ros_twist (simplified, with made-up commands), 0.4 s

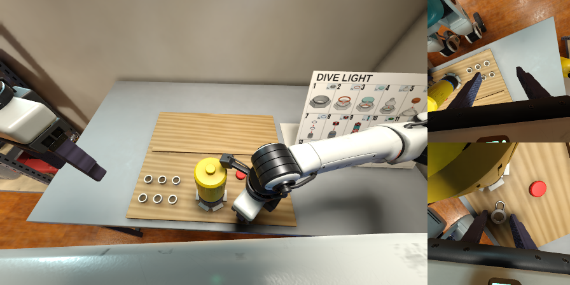R 259 -104 825, 0 0 -100, 72 -69 0, 54. L 300 264 1024, 1 0 -100, 31 95 0, 85. Base. Head -2 55. Camera 142 -3 1322, 57 -2 -82, -4 -100 0

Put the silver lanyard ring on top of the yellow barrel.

right_twist: {linear: {x: 0.000, y: 0.000, z: -0.001}, angular: {x: 0.00, y: 0.00, z: 0.00}}
right_gripper: {position: 0.025}
left_twist: {linear: {x: 0.000, y: 0.000, z: 0.000}, angular: {x: 0.00, y: 0.00, z: 0.00}}
left_gripper: {position: 0.085}
cmd_vel: {linear: {x: 0.000, y: 0.000}, angular: {z: 0.000}}
head: {pan: 0.00, tilt: 0.00}
